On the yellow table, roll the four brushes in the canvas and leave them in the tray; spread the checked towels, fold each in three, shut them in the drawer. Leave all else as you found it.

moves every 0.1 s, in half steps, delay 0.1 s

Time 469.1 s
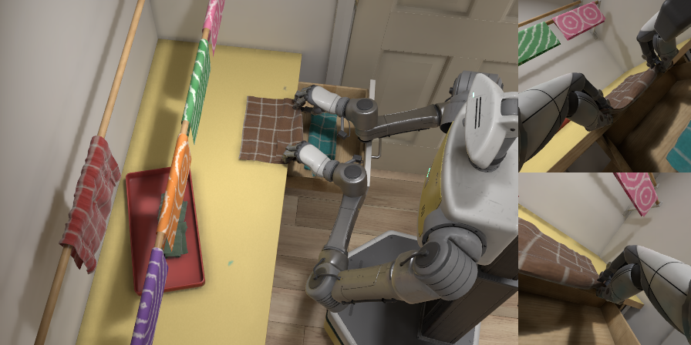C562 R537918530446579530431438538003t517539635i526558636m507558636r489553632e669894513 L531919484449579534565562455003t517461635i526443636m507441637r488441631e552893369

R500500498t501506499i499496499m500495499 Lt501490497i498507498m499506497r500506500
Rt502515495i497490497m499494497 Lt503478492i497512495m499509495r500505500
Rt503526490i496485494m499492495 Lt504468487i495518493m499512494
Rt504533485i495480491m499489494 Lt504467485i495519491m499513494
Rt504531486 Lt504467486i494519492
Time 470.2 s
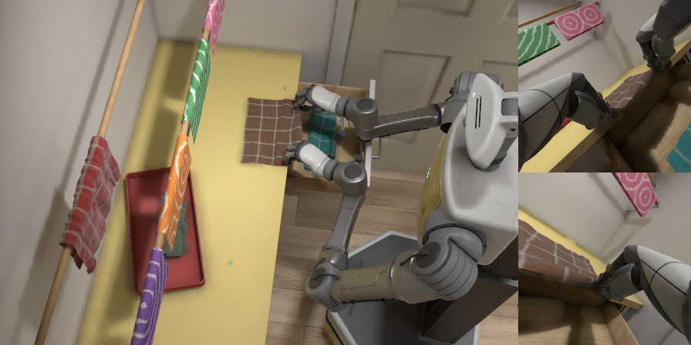C562 R537918530446578531431438538000t517543635i526557636m507556636r489551632e669894513 L531918484449579535565562455000t517460635i524445636m507444637r488448632e552893370

R506500499t503529486 L503498497t504467485
R512494497t503529486 L509494496t504467485
R518492498t503529487 L513490495t504467485
R520490497t503529487 L515490494t504467485
R524494496t503529487 L519492495t504467485
R523496494t503529487 L522496497t504467485
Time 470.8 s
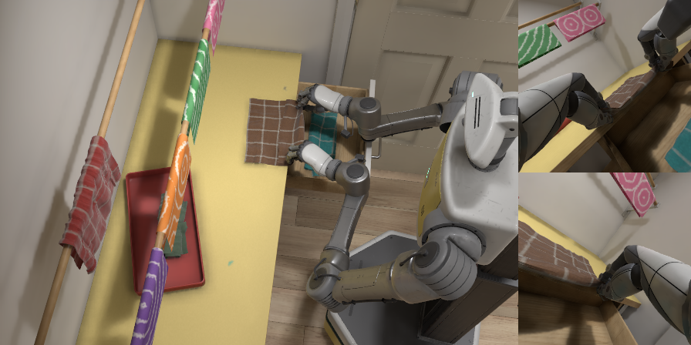C562 R540917530446579530431438538000t517543634i526556636m507556636r489551632e671893513 L533917483449579534565561455000t517460635i524445636m506445636r488448631e553894369

R525496494t503529487 L521496495t504467485
R530496495t503529487e527488500 L523496494t504467485
R532496495t503529487 L525496494t504467485
R534498494t503529487 L530496495t504467485e509504504
R535498494t503529487 L532498495t504467485e509504504
